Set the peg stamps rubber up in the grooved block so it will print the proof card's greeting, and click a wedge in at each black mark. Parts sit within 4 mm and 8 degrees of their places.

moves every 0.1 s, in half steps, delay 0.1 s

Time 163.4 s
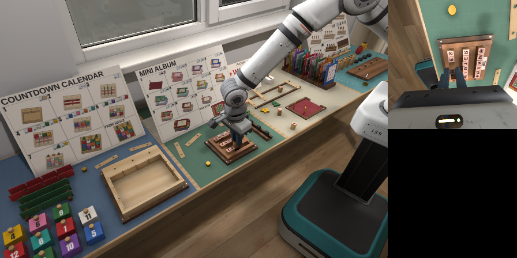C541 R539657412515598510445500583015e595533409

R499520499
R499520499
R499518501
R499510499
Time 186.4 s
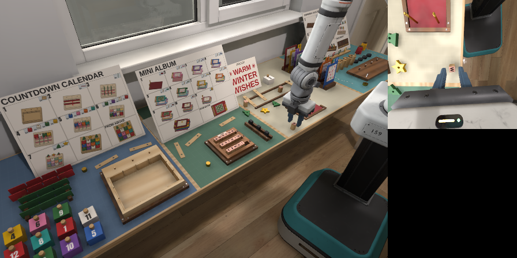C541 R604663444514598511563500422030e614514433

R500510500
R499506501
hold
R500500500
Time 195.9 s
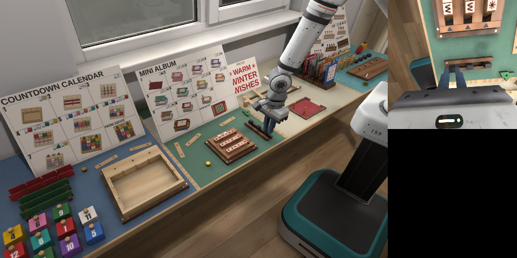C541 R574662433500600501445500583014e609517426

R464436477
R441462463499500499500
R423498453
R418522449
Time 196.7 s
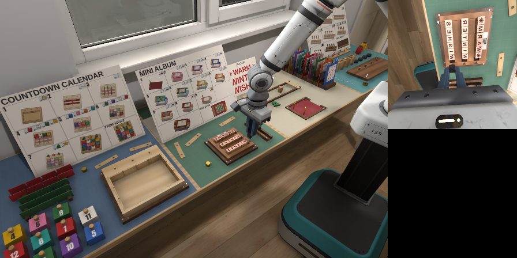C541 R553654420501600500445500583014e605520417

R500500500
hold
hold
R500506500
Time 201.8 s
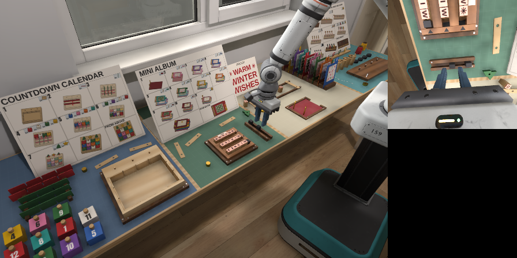C541 R568660443500600500445500583027e608519432

R500520500
R500516500
R500508500
R500504500
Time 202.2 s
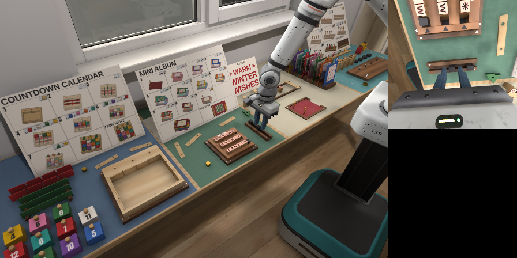C541 R568665443500600500445500583027e606522433

hold
R500500500500500500479
hold
hold
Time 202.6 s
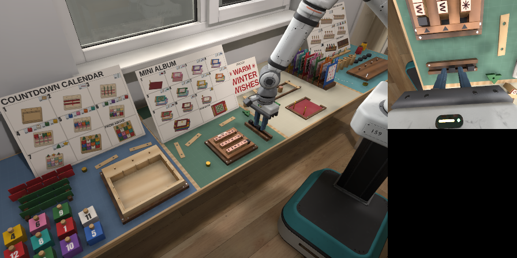C541 R568665443500600500445500583027e606522433

hold
hold
hold
hold
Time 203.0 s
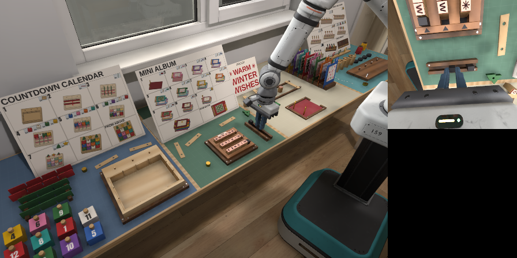C541 R568665443500600500445500583014e606522433

hold
R500486500
R499466499
R496440496
R489426492
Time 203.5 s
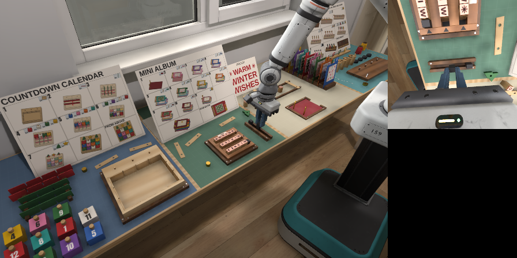C541 R567660442500600500445500583014e608520432

R468438475
R445462459
R427496446
R424520443
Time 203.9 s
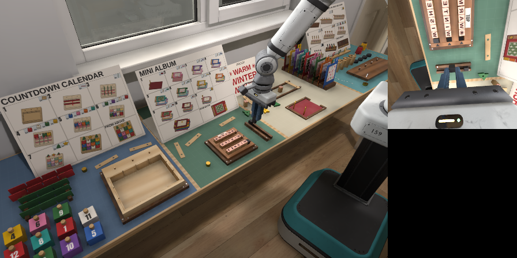C541 R559649436500600500445500583014e612514427

R440530456
R463528472
R483516489
R494506497
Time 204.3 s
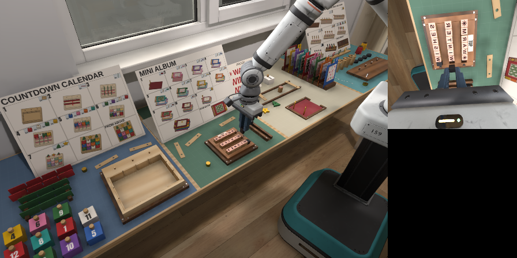C541 R548655428500600500445500583014e604522422

R500500500
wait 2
R500500500
R500504500
R500510500
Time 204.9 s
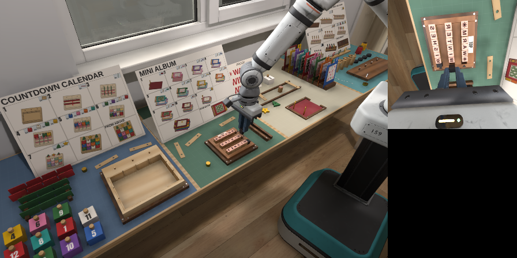C541 R547655428500600500445500583014e603522421

R499516499
R499522499
R501524499
R503522500
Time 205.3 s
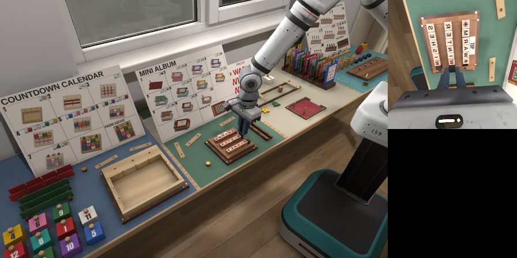C541 R547659428500600500445500583014e601525422

R501518501
R500516500
R500516500
R500514500
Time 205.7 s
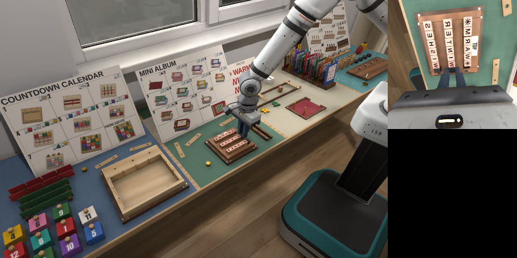C541 R547663428500600500445500583014e599527422

R500512500
R500518500
hold
R500518500
hold
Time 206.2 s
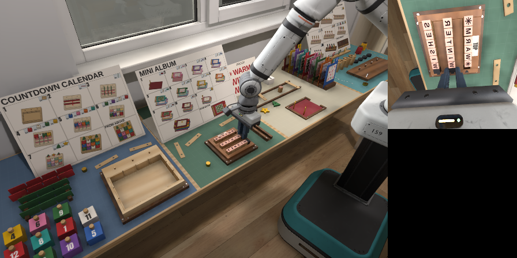C541 R547664428500600500445500583014e599528422

hold
R500510500
R500502500
R500496500
R500492500
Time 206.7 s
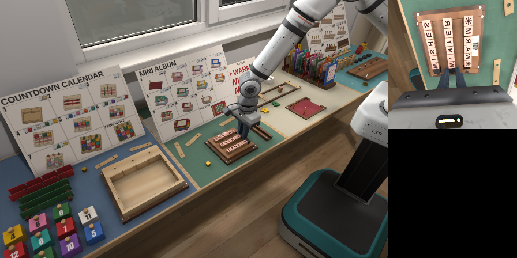C541 R547664428500600500445500583014e599528422

hold
hold
hold
R500500500
R500504500499500501513
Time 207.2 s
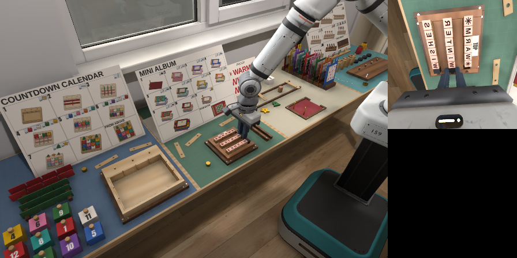C541 R547663428500600500445500583014e599528422

R500504500
R501500501500500500500
hold
R500500500
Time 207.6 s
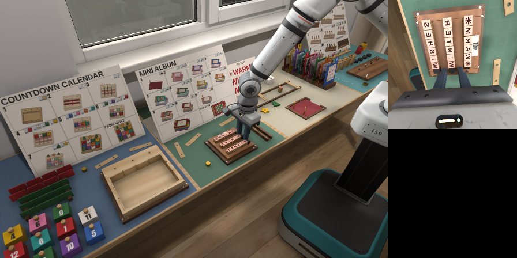C541 R547664428500600500445500583027e599528422

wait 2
R500486500
R501470501
R507456510
R515452525
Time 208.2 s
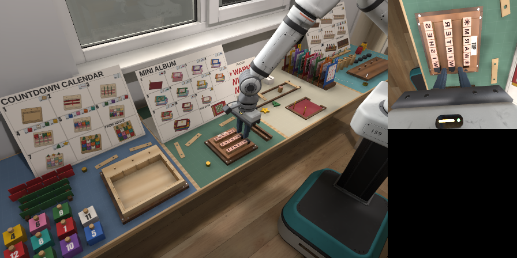C541 R547661428500600500445500583027e600526422

R528464552
R541484573
R545504583
R545518580
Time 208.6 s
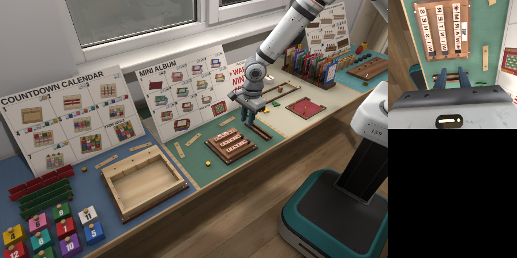C541 R553653438500600500445500583027e607520427

R535524562
R521522539
R509514517
hold
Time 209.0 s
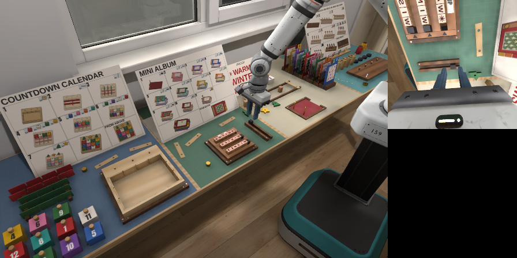C541 R561658451500600500445500583027e608521436

hold
R501508501
R503518500
R503522500
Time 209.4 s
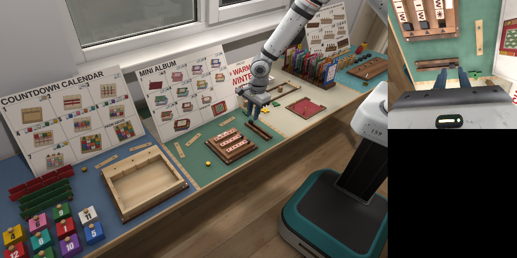C541 R561660452500600500445500583027e607521437

R500522500
R500520500
R500516500
R500510500
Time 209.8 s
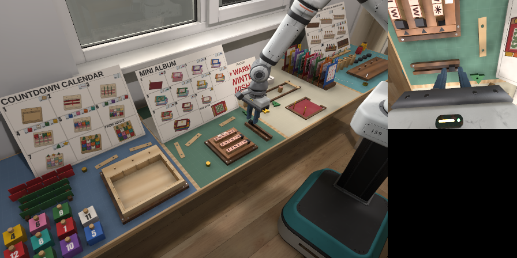C541 R561664452500600500445500583027e605524437

hold
hold
R500500500500500500479
hold
hold
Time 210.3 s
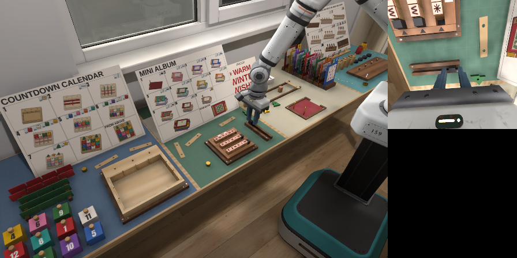C541 R561665452500600500445500583027e604525438

hold
hold
hold
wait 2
R500484500
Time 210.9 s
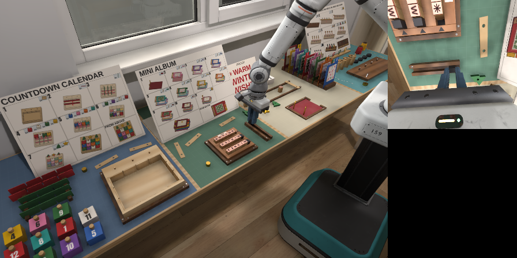C541 R561665452500600500445500583014e604525438

R500466500
R497442497
R488426489
R468436472
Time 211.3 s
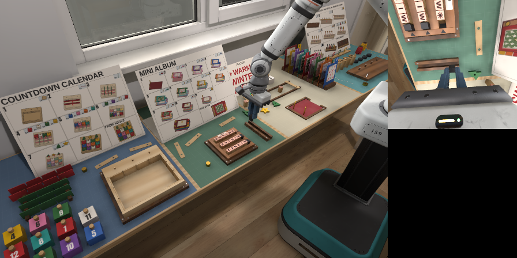C541 R561656452500600500445500583014e608521436

R448462453
R432498440
R428522436
R443530450
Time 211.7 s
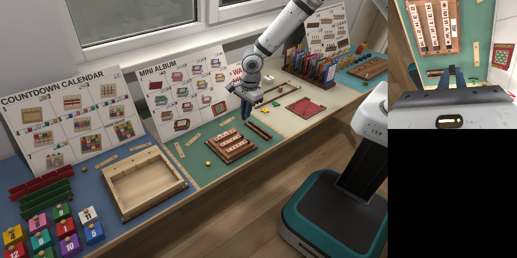C541 R549650441501600500445500583014e608519429

R465528470
R484516488
hold
hold
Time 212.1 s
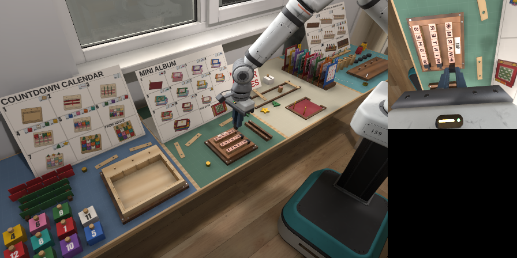C541 R542655435500600500445500583014e601526426

hold
R500500500
hold
R500506500
R499514499
R499520499
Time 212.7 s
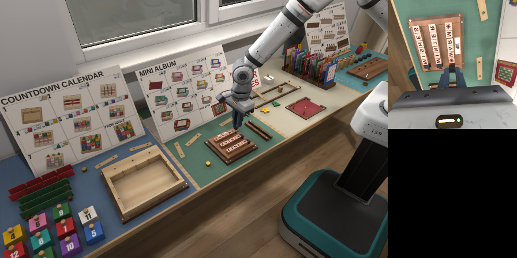C541 R542656435500600500445500583014e601526426

R500522500
R501522501
R500522500
R500520500
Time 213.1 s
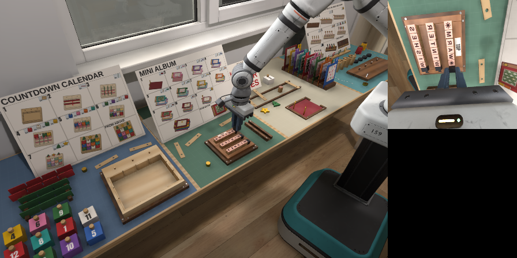C541 R542660435500600500445500583014e599529426

R501516499
R501512501
R500512500
R500516500
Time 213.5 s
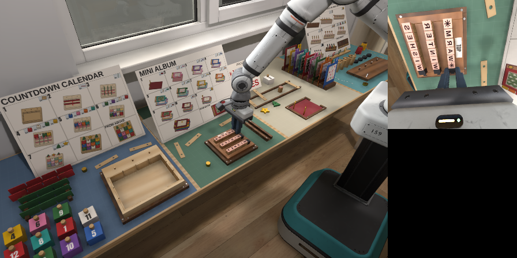C541 R542664435500600500445500583014e597531426

R500518500
R500518500500500500500
hold
hold
R500508500
